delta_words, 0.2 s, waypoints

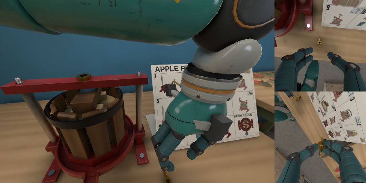R 360 14 201, 0 100 0, 28 0 96, 9, tips 0 -13 144, 12 14 146, -12 12 146. L 88 211 116, -1 100 -1, 98 1 19, 38, tips 0 28 146, 12 -27 147, -12 -27 147. Base. Head 0 28. Camera 345, 0 47 88, 100 0 0

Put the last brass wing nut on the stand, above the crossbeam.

R close 9t500517492i500484493m500487494 L right 2 down 50 tipright 1t500500500i500500499m500500500 B500500500
